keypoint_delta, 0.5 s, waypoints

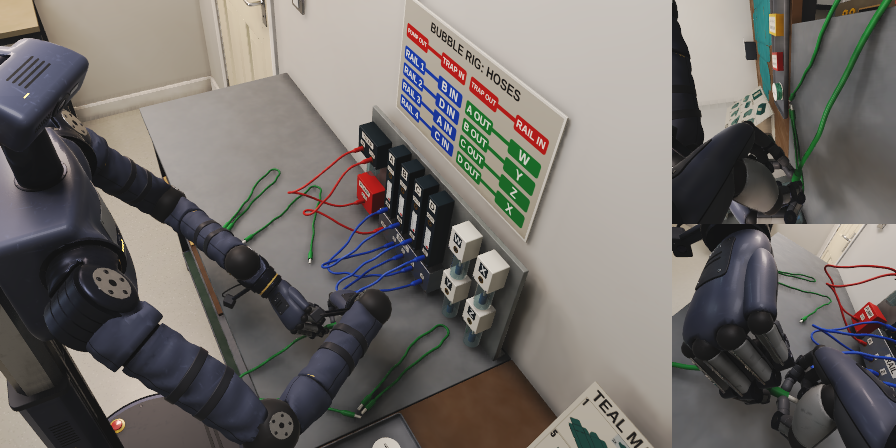R -1 1103 771, -15 99 -4, -27 0 96, 0, tips 18 36 106, 19 56 108, 6 45 63, -10 43 56, -22 42 51. L -32 1075 762, 75 62 22, -28 0 96, 12, tips 15 -28 125, 15 -66 125, 6 -43 74, -9 -40 66, -21 -39 59. Base. Camera 1157, 0 71 71, 100 0 0

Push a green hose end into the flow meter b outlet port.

R500500500t502515492i503485490m500500500r500500500l501499501 L509517501503497495500497504t500501500i500500500m500500500r500500500l500500500
